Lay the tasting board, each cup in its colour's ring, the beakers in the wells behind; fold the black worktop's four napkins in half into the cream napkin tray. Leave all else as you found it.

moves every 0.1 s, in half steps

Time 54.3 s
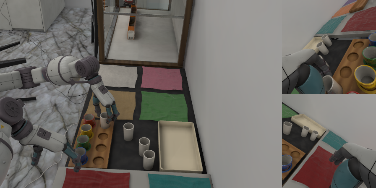C535 R437681400499600500600501497119t521486652i530630654m506630655e399641287 L466708494500600500419500559040t521474653i530413655m506413655e356700559

Li500499500m500499500
Lt500501500i500499500m500499500
Lt500503500i500497500m500497500
Lt500507500i500493500m500493500
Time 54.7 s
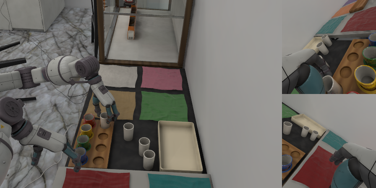C535 R437681400499600500600501497119t521486652i530630654m506630655e399641287 L466708494500600500419500559044t521475653i530412655m506411655e356700559

Lt500509500i500490500m500490500
Lt500506500i500492500
Lm500496499
hold
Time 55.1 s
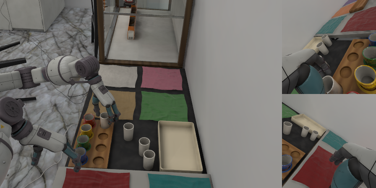C535 R437681400499600500600501497119t521486652i530630654m506630655e399641287 L466708494500600500419500559062t521483653i530401655m506401654e356700559

hold
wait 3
L500490500i500499500m500499500
L500476500
L500460500
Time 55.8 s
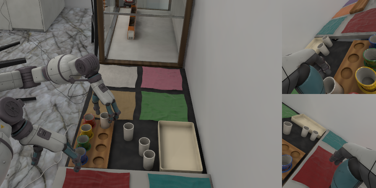C535 R437681400499600500600501497119t521486652i530630654m506630655e399641287 L466705494500600500419500559063t521483653i530401655m506400654e357699559

L502452500
L515446491
L533448482500498500500
L554466472500496500500
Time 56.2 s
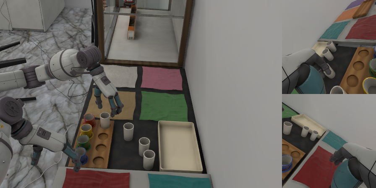C535 R436680400499600500600501497119t521486652i530630654m506630655e399640287 L469695493500600500419500559063t521484653i530401655m506400654e364697556

L567488465500494500500e563496458
L572500462500494500500e563496456
L572502462502492498500
L568504463502492498500
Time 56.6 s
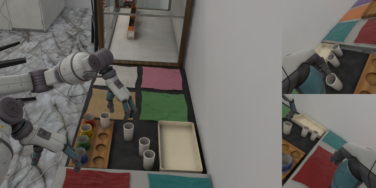C535 R437681400499600500600501497119t521486652i530630654m506630655e399641287 L484694485499600500417499555063t521484653i530401655m506400654e378696546

L563506466500494498500
L548516475500496498500
L532528484
L515530493
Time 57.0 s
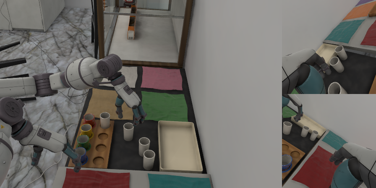C535 R437681400499600500600501497119t521486652i530630654m506630655e399641287 L495698479499600500415499552063t521483653i530401655m506400654e386696538

L506522499
L500512500
hold
hold
hold
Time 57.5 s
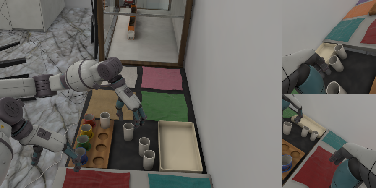C535 R437681400499600500600501497119t521486652i530630654m506630655e399641287 L495700479500600500415500552063t521483653i530401655m506400654e385698538

L500508500
L500516502
L498526502
L498532502
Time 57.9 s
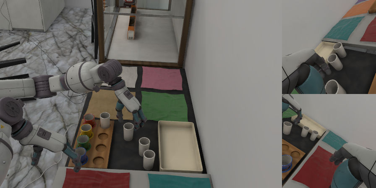C535 R437681400499600500600501497119t521486652i530630654m506630655e399641287 L495704479500600500415500552063t521483653i530401655m506400654e384699539

L498536500
L498532500
L498524500
L498516500
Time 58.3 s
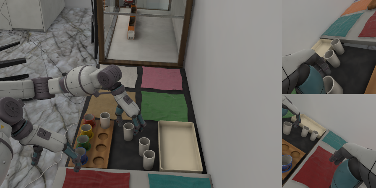C535 R437681400499600500600501497119t521486652i530630654m506630655e399641287 L495710479500600500415500552063t521483653i530401655m506400654e382703539

L500508500
hold
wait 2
Lt500496500i500504500m500503500
Lt500495500i500505500m500505500
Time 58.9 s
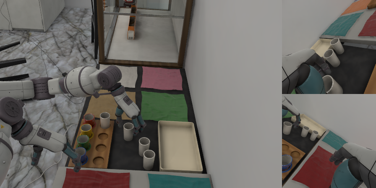C535 R437681400499600500600501497119t521486652i530630654m506630655e399641287 L495711479500600500415500552061t521483653i530401655m506401654e381703539

Lt500495500i500505500
Lt500496500i500505500m500505500
Lt500496500i500505500m500504500
Lt500496500i500505500m500504500
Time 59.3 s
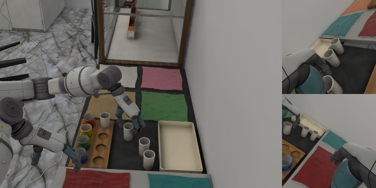C535 R437681400499600500600501497119t521486652i530630654m506630655e399641287 L495711479500600500415500552049t521477653i530408655m506407654e381703539

Lt500496500i500505500m500504500
Lt500496500i500505500m500504500
Lt500496500i500505500m500504500
Lt500501500i500501500m500504500
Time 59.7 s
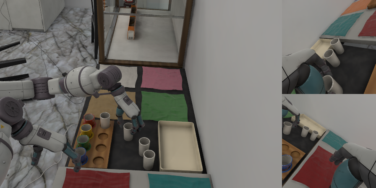C535 R437681400499600500600501497119t521486652i530630654m506630655e399641287 L495711479500600500415500552041t521474654i530413655m506412654e381703539

Lm500504501
Lt500496499i500503499m500499500
Lt500491499i500505499m500499500
Lt500490499i500505499m500500499
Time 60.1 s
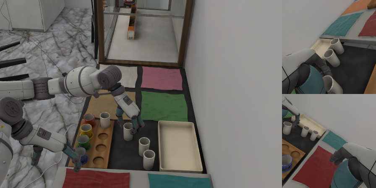C535 R437681400499600500600501497119t521486652i530630654m506630655e399641287 L495711479500600500415500552039t521473653i530414655m506412655e381703539

Lt501492499
Li499506499m500502499
hold
hold
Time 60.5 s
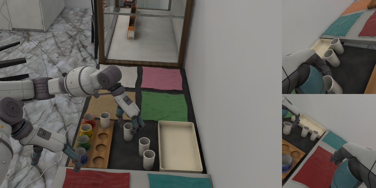C535 R437681400499600500600501497119t521486652i530630654m506630655e399641287 L495711479500600500415500552039t521473653i530414655m506413654e381703539

L500490500t501492499
L500478500
L498462500
L494454499
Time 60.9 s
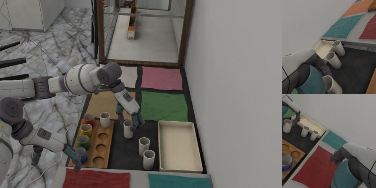C535 R437681400499600500600501497119t521486652i530630654m506630655e399641287 L494705479500600500415500552039t521473653i530414655m506413654e383701539

L471456497500502500500t501491498i500507498m500503499
L446466494500504500500t502490498
L428482493500506500500
L419494491500508500500e453500541
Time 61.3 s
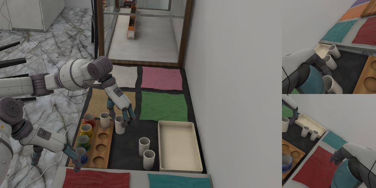C535 R437681400499600500600501497119t521486652i530630654m506630655e399641287 L483699478501600500416501555038t521473653i530414654m506413654e379700543

L419502491500508502500
L425504492500508502500
L440512493498506502500
L456518494498504502500
